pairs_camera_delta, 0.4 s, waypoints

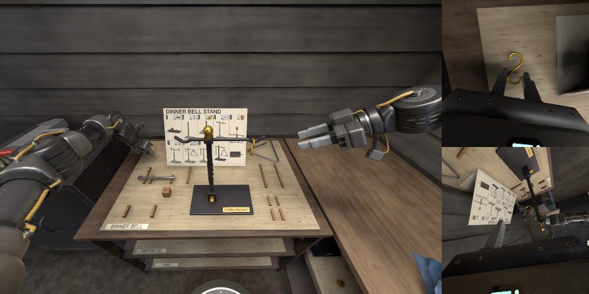R 237 -21 423, -76 26 60, -37 58 -72, 46. L -397 31 824, 11 46 88, 95 20 -23, 31. Base. Head 0 41. Camera 1396, 0 -75 -66

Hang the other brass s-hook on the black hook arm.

R: position x=-58 y=-48 z=+80 rotation rx=+4.1 ry=-4.6 rz=-20.1 | L: position x=+35 y=-8 z=-91 rotation rx=+7.7 ry=+10.0 rz=+0.5 grip=-31 | base forward=+0 left=+0 turn_left=+0.0
